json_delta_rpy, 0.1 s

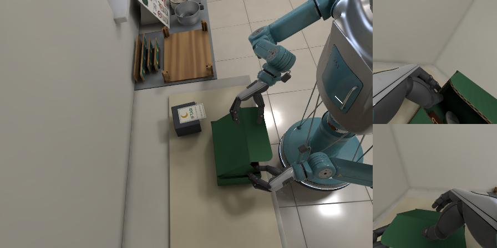R 525 103 239, 16 69 -71, 97 -25 -2, 54, tips 15 12 125, 22 81 125, 4 82 125. L 553 247 124, 74 -62 -27, -64 -77 0, 3, tips 16 -36 124, 22 -54 126, 4 -53 124. Base. Camera 694 521 1001, 5 -52 -85, -97 18 -16

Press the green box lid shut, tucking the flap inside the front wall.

{"right": {"position": {"x": 0.4, "y": 0.9, "z": -1.6}, "rotation": {"roll": -0.2, "pitch": 0.0, "yaw": 0.1}, "grip": 0.63}, "left": {"grip": 0.00}}
